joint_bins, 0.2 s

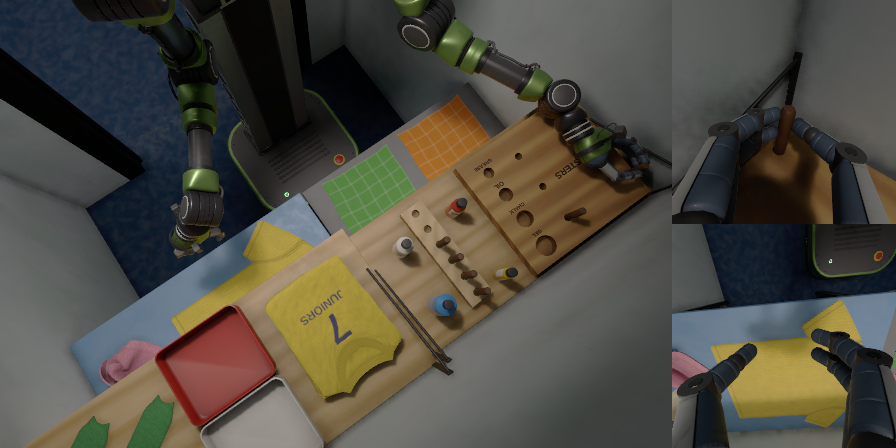R joints 28 -17 114 145 78 63, 320 -419 202, 0 0 -100, 0 100 0, 60, tips 0 -39 145, 12 38 146, -12 38 146. L joints 24 24 68 75 -31 23, 787 504 398, 81 56 -18, 58 -82 6, 11, tips 0 16 145, 12 -11 146, -12 -13 146. Torso joints 769. Base. Camera 664 -231 1376, -16 10 -98, 57 82 0

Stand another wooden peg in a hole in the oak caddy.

128 128 128 128 128 128 121 128 128 128 128 128 128 128 128 128 128 128 128 128 128 128 0 128 135 130 128 120 131 128 124 129 128 128 128 128
